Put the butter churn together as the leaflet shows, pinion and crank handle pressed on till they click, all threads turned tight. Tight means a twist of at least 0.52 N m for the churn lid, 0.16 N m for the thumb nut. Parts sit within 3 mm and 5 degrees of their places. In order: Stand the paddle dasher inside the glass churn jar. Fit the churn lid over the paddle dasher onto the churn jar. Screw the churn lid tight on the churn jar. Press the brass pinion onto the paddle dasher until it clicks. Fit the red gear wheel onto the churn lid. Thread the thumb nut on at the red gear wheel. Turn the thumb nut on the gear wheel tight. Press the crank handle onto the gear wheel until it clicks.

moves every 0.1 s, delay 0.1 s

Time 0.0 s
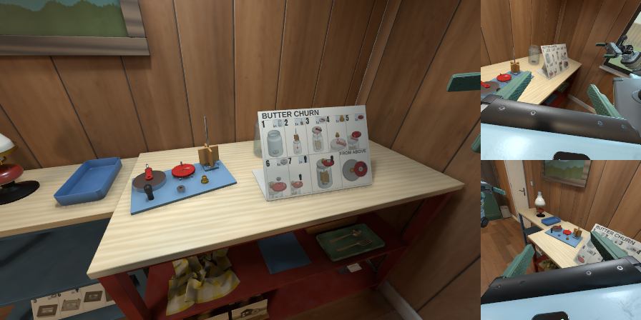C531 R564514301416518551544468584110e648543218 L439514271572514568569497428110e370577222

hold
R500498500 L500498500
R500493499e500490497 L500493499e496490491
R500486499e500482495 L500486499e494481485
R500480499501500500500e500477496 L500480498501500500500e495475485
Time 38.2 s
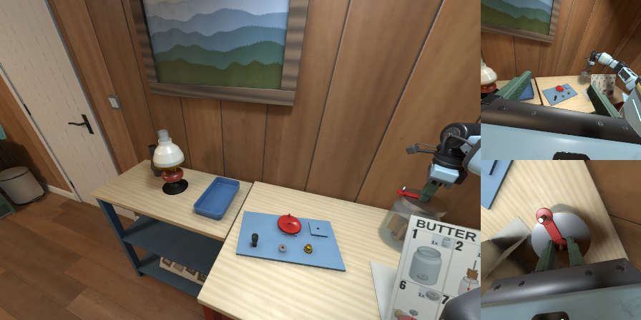C531 R650602359500600500568500573025e633549284 L433521294572514568569498427110e363576223

R498492499
hold
hold
R501502500500502500500
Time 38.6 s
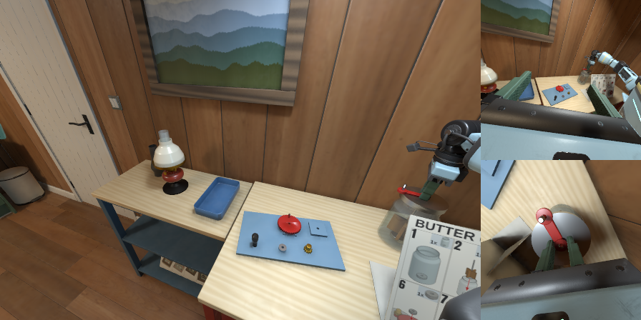C531 R650600360500600500568500573025e634549284 L433521295572514568569498427110e363576223

R501501499500503500500
R501502498
R500505499
R500507500
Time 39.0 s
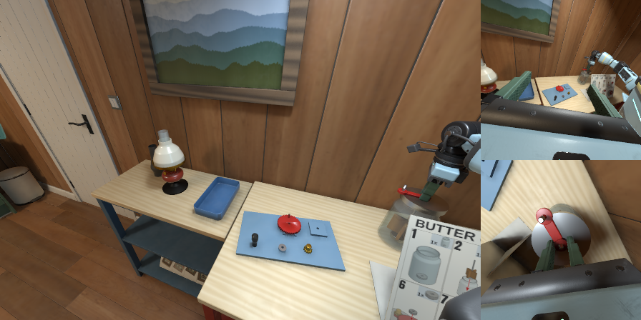C531 R650601359500600500570500571025e634549284 L433521295572514568569498427110e363576223

R500507500
hold
hold
hold
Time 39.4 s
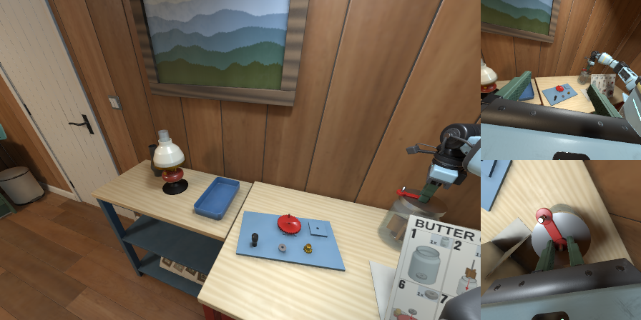C531 R650602359500600500570500571025e634550284 L433521295572514568569498427110e363576223

hold
R500498500
R500492500
R499491500
R499491500
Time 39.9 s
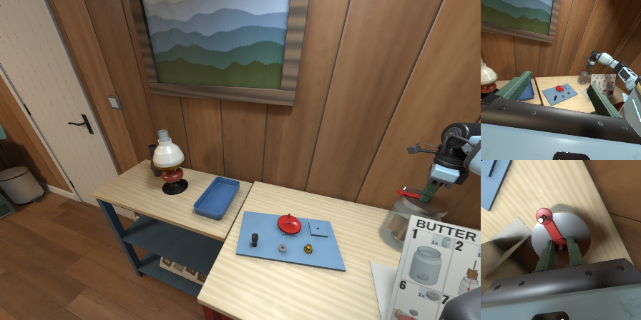C531 R650602359500600500570500571025e634549283 L433521294572514568569498427110e363576222

hold
hold
hold
hold
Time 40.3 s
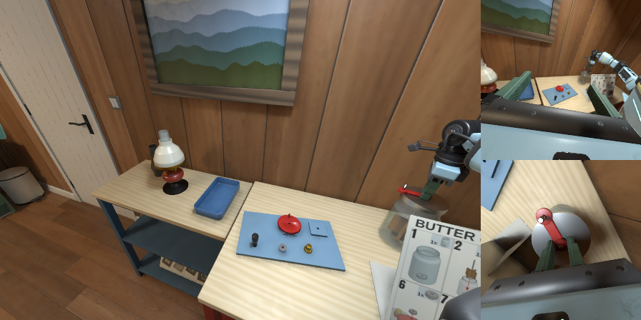C531 R650600359500600500570500571025e634549284 L433521295572514568569498427110e363576223

R500500500
R499500501500499500500
R499503501
R499507501
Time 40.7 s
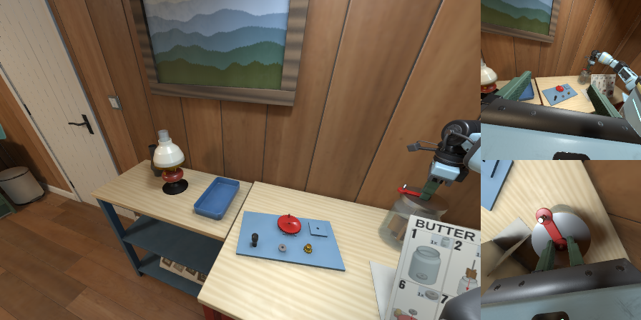C531 R650600360500600500570500571025e633549284 L433521295572514568569498427110e363576223

R500510500
R501511500
R501509499
hold
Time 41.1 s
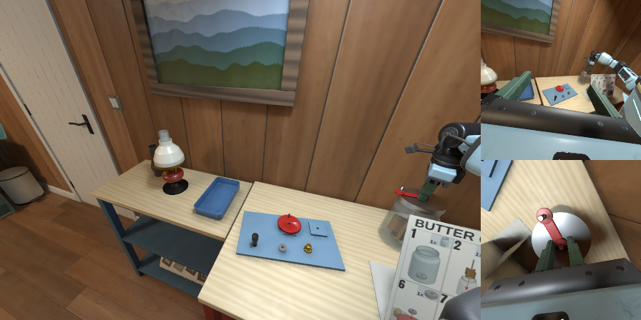C531 R650602360501600500570499572025e634550285 L433521295572514568568498427110e364576224

hold
R500500502501500501500
R499497502 L500500500
R499497502500500499500
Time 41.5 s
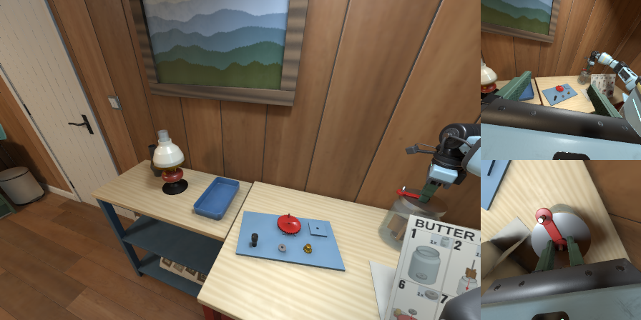C531 R650603359501600500570500572025e633550284 L433521295572514568569498427110e363576223

hold
R499498501
R499498501501500500500
R498500501501500501500
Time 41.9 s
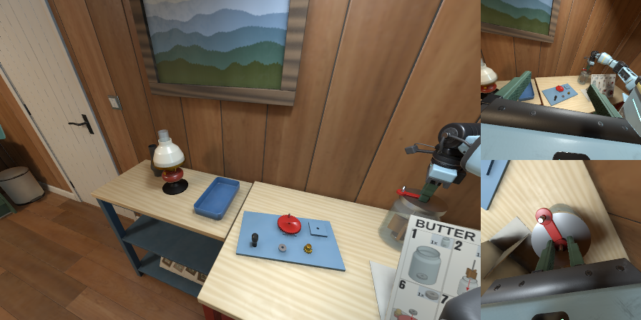C531 R650602360502600499570499572025e633550285 L433521294572514568569498427110e363576223

R499501501501503502500
R499502502501522502500
R499502502501542501500
R499502502501551501500
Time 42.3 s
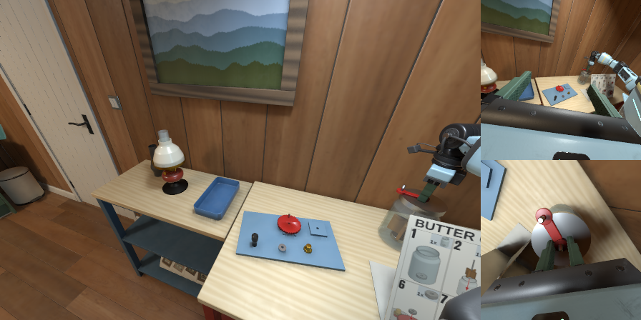C531 R650603360500600500584500555025e633550285 L432521295572514568569498427110e363576223

R501503502501553501500
R502503500500554501500
R502503499499553501500 L501500501
R502503499499554501500
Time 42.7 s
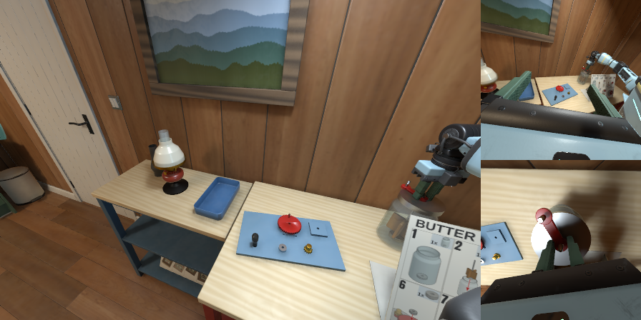C531 R650603360501600501598500480025e634550284 L433521295572514568568498427110e363576223

R502503499500554502500
R502503499500554502500e500498499
R501503499500553502500
R501503499500553502500
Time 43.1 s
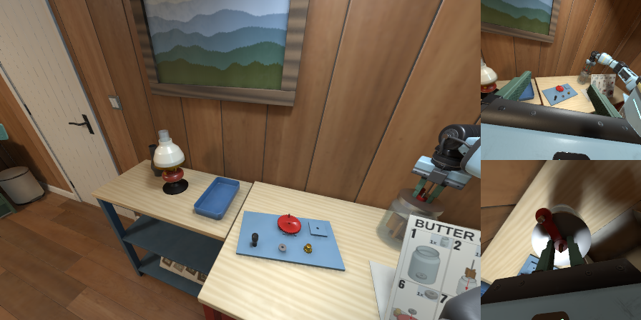C531 R650603361501600501554500416025e634551285 L432522295572514568568498427110e363576224

R501503498500553502500
R501503498500553502500
R501503499500554502500
R500503499500554502500
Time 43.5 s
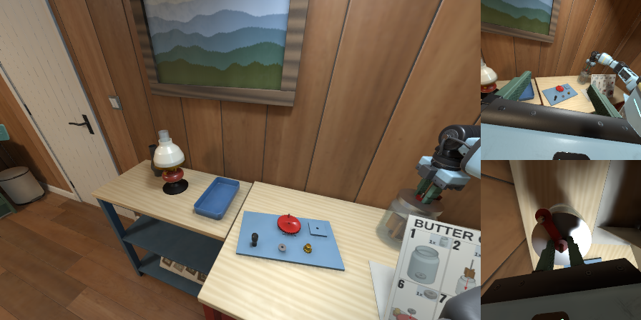C531 R650604360501600501478501403025e634551284 L432522295572514568568498427110e363576223

R500503499500549501500
R501503499500531501500
hold
hold
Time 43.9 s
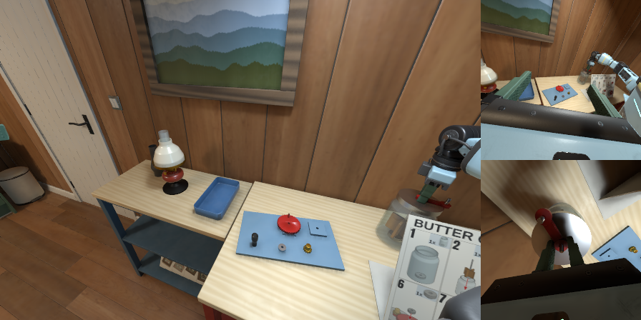C531 R650604360500600501428501430025e634551284 L432522295572514568568498427110e363576223

R501502500
hold
R500500500
R500499500500500500516
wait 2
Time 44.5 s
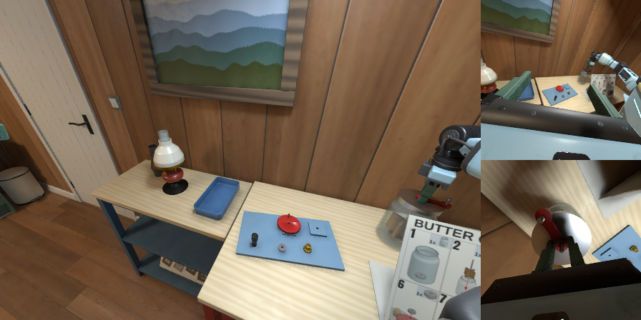C531 R650603360501600501428501430033e634551284 L432522295572514568569498427110e363576223

R499499500
R499499500499499500500
R499493501500492500500
R500488503500482500500
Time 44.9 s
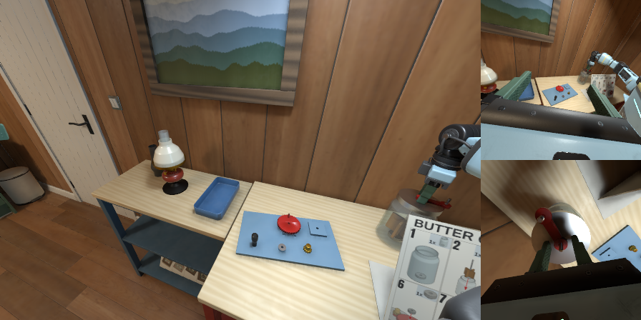C531 R650603360500600500430501429041e634551284 L432522295572514568569498427110e363576223

R500491502500466500500e498494503
R499497501500452500500
R500500500500446499500
R500500500500444499500
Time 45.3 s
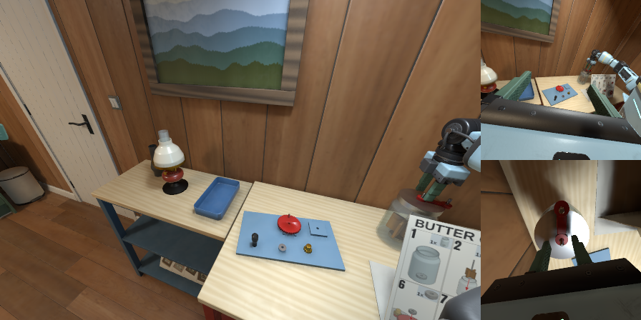C531 R650599360500600501469501405041e633549285 L432522295572514568569498427110e363576223

R500501499500443499500
R500500500500444499500
R500500500500445499500
R500500500500445500500
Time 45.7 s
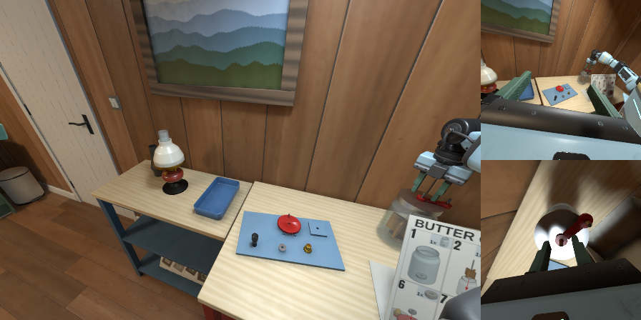C531 R650599360500600500559500419041e633549285 L432522295572514568569498427110e363576223

R500500500501444500500
R500500500501444499500
R501500500500444499500e500497500
R500500500500444499500
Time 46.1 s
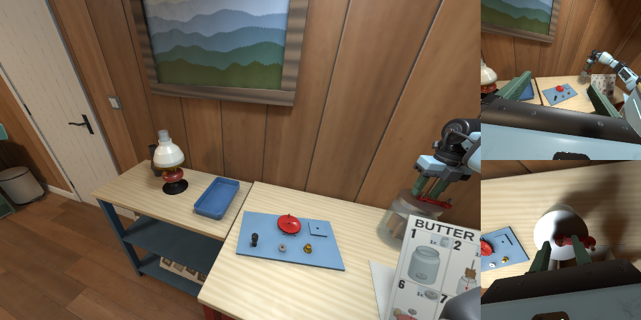C531 R650599360500600501598500478041e633550284 L432522295572514568569498427110e363576223

R500500500500445499500
R500501500500447500500
R500509500500460500500
R500515500500477500500
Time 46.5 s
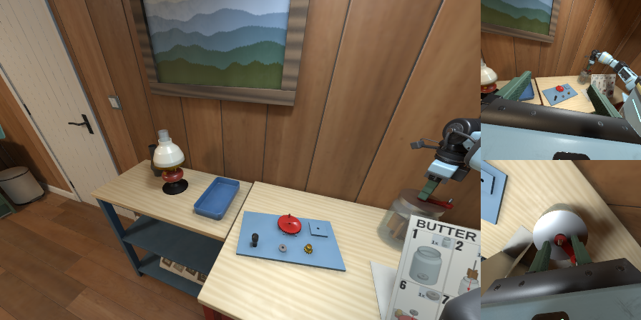C531 R650600360500600501578500563041e633549284 L433521294572514568569498427110e363576223

R500511500500490500500
hold
hold
R500501500500500500460
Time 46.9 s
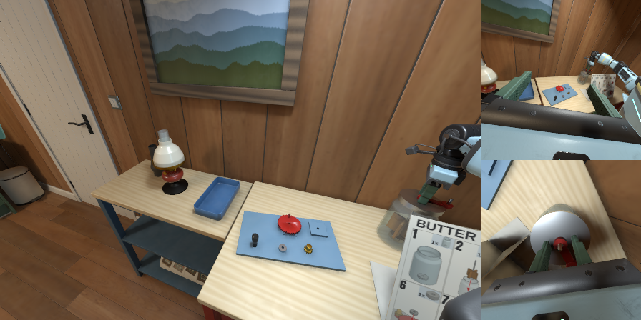C531 R650603360500600501568500573041e634550284 L433521294572514568569498427110e363576223

hold
hold
hold
R501501501500504500500
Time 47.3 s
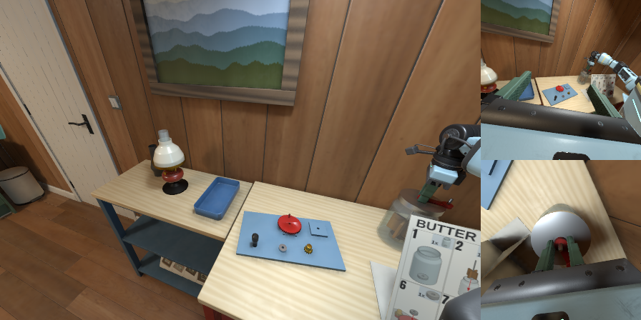C531 R650603360500600501568500574025e634550284 L433521294572514568569498427110e363576223

R501501501500522500500
R501502501500542500500
R501503500500551500500
R501503500500553501500
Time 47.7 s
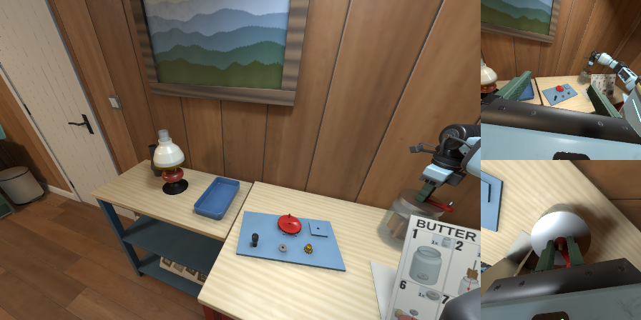C531 R650603360500600501587500549025e634550284 L433521294572514568568498427110e363576223

R501504500500553501500e500498500
R500504500500553501500
R500504500500553501500
R500504500500553502500
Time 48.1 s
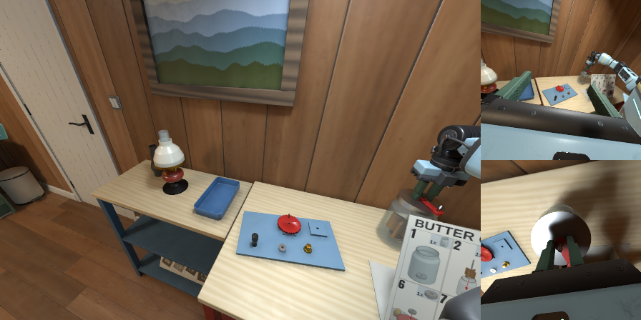C531 R650604360501600501593500464025e634550285 L432522295572514568568498427110e363576223

R500504500500553502500
R500504500500553502500
R500504501500553502500
R499504501501553502500
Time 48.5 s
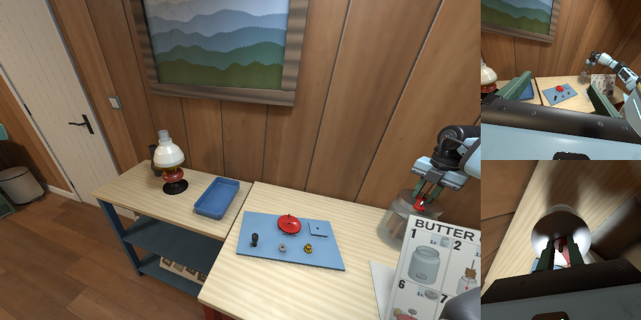C531 R650604360501600500541500409025e633550285 L432522295572514568568498427110e363576223

R499504501501553501500
R499504501501553501500
R499504501501553501500e501497499
R499504501501549501500
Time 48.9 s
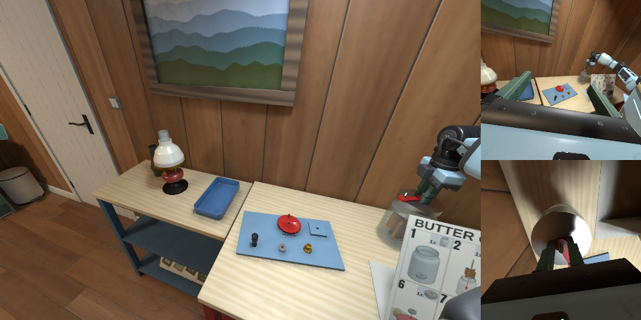C531 R650604360501600500464500407024e633551285 L432522295572514568569498427110e363576223

R499504502501531501500
R500503502501511501500
hold
hold
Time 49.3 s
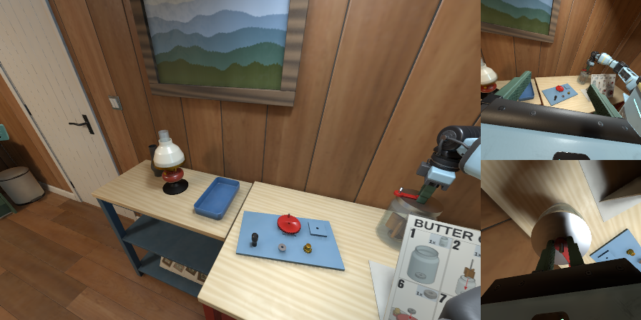C531 R650604360500600500432501426024e633550285 L432522295572514568569498427110e363576224

R499501501
R499499501501500500516
R499498501
hold
hold
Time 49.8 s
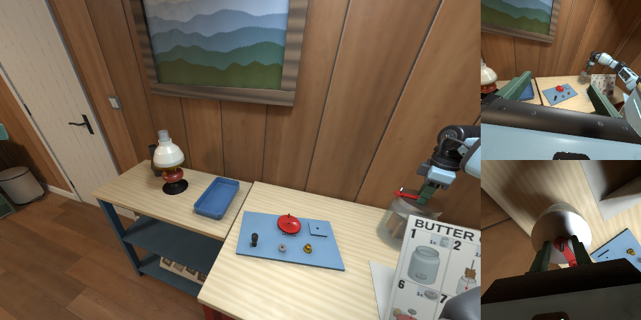C531 R649604360501600501432501426040e633550284 L432522295572514568569498427110e363576223

R500499500500499501500
R500494501500492500500
R500488501500482500500
R500490501500468500500
